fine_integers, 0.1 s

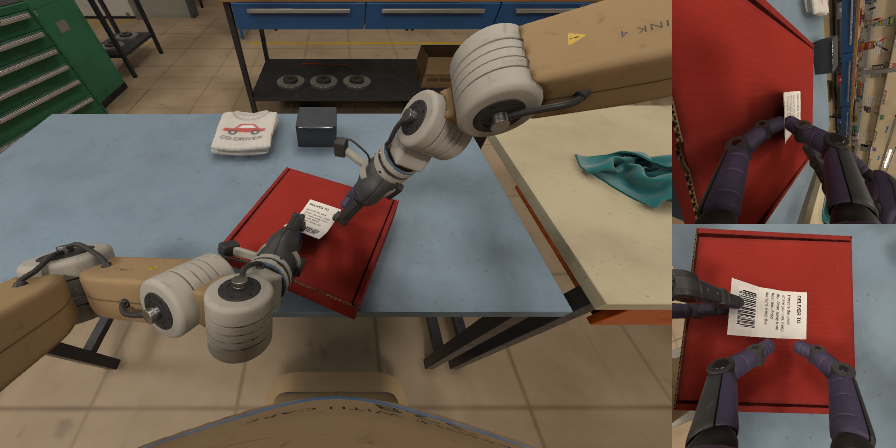R 431 -13 110, 20 45 -87, 92 -40 0, 21, tips 0 -19 146, 0 19 146. L 388 68 95, 84 -13 -53, 50 -21 84, 0, tips 0 7 145, 0 -5 145. Base. Head 0 52. Camera 104 0 486, 61 0 -79, 0 -100 0
43134,-1251,10960,-23373,-15281,-6191,2086,0,-1885,14566,0,1861,14644,38817,6757,9467,18194,13552,8809,0,0,732,14468,0,-477,14538,0,0,0,-10,9072

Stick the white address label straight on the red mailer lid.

43674,49,10902,-23381,-15247,-6236,2117,0,-1901,14570,0,1893,14654,38863,6729,9214,18549,13747,8684,0,0,-18,14133,0,730,13937,-7,0,0,-13,9066
